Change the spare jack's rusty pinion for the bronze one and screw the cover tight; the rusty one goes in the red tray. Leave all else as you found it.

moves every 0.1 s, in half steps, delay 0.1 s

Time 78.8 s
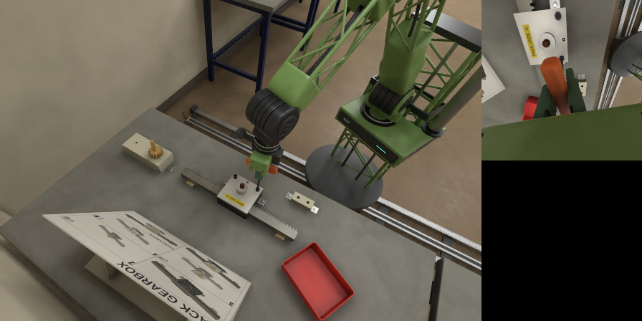C554 R521662350500600500545500590017e595532408

R500500500500578500500
R500498500500578500500
R500498500500580500500
R500500500500580500500
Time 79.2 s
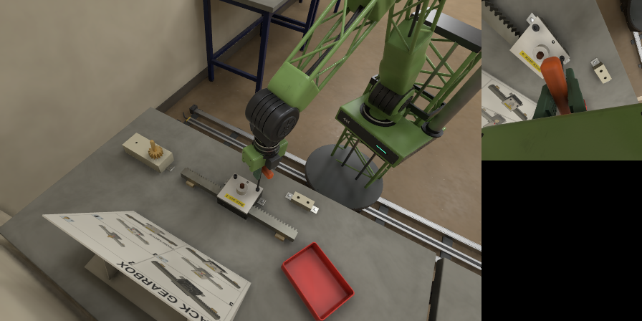C554 R521662350500600500591500542017e595532408

R500500500500580500500
R500500500500582500500
R500500500500582500500
R500500500500582500500
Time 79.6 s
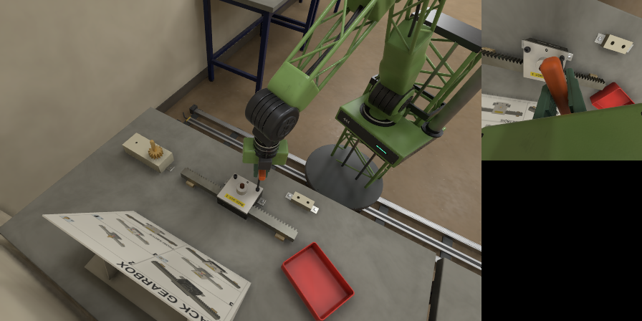C554 R521662350500600501598500481017e595532408

R500500500500582500500
R500500500500582500500
R500500500500582500500
R500498500500582500500
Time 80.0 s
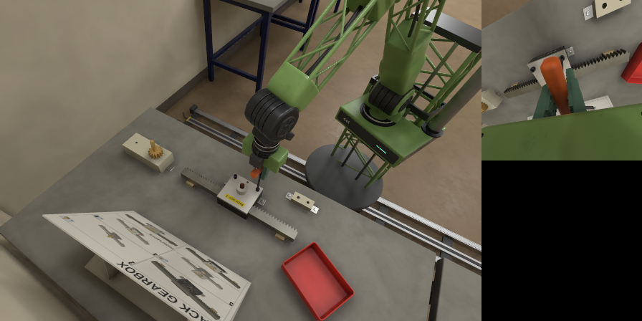C554 R521662350500600501568500427017e594532408

R500498500500582500500
R500500500500580500500
R500500500500580500500
R500500498500582500500
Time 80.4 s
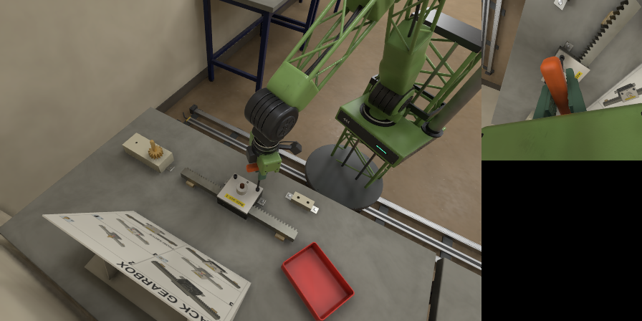C554 R521662350501600500520500402017e594532408

R500500498498582500500
R502500500498582500500
R500500502500580500500
R500500500500580500500
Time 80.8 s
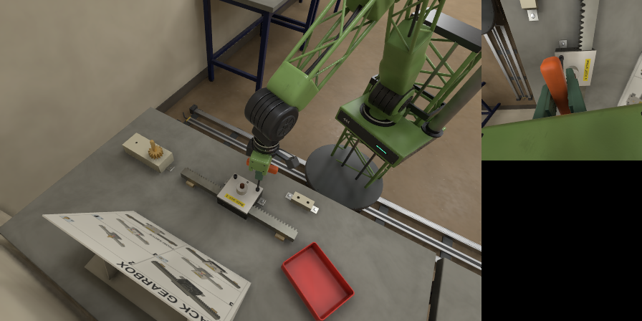C554 R521662350500600499451499413017e595532409

R500500500500580500500
R500498500500578500500
R500500500500578500500
R500500500500578500500
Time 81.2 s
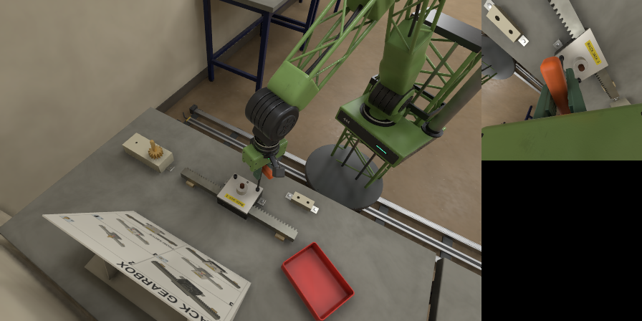C554 R521662350500600499410500456017e595532409

R500500500500578500500
R500500500500578500500
R500504500500554500500
R500510500500522500500
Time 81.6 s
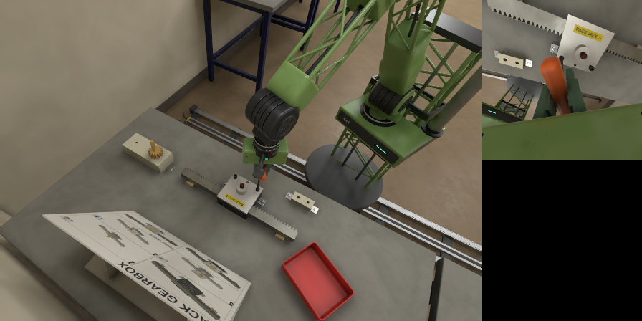C554 R521662350500600499401500512017e595532409

R500512500
R500508500
hold
R500502500
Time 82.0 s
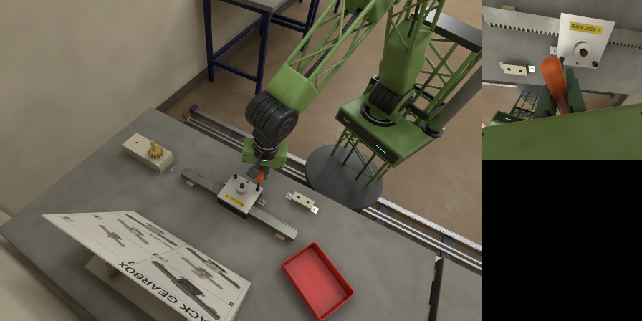C554 R521664350500600499401500517017e594532408

hold
hold
R500502500500466500500
R500502500500432500500
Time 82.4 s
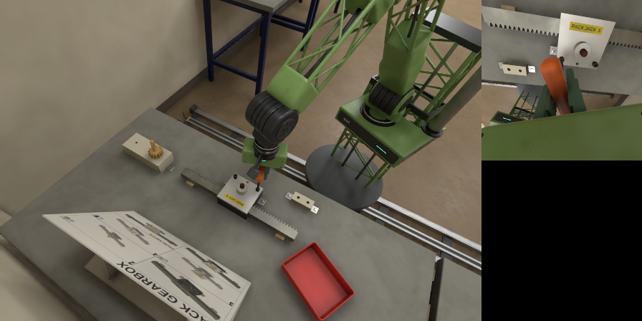C554 R521664350500600499401500516017e594532408

R500502500500422500500
R500502500500420500500
R500502500500420500500
R500502500500420500500
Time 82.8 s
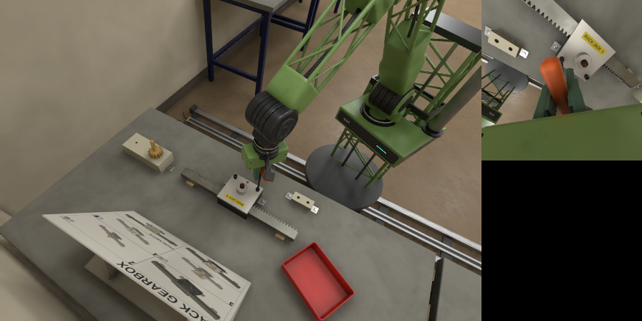C554 R521664350500600499411500455017e594532408

R500502500500420500500
R500502500500420500500
R500502500500420500500
R500502500500420500500
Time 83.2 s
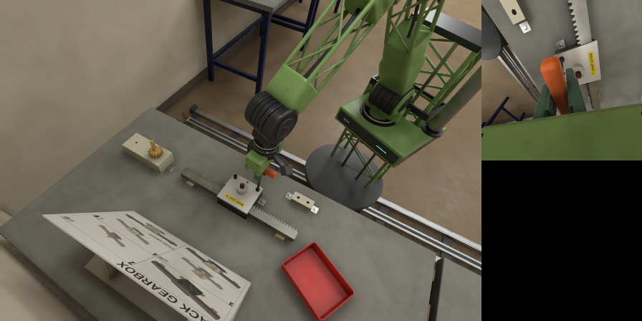C554 R521664350500600499453500412017e594532408

R500502500500420500500
R500502500500420500500
R500502500500420500500
R500502500500420500500
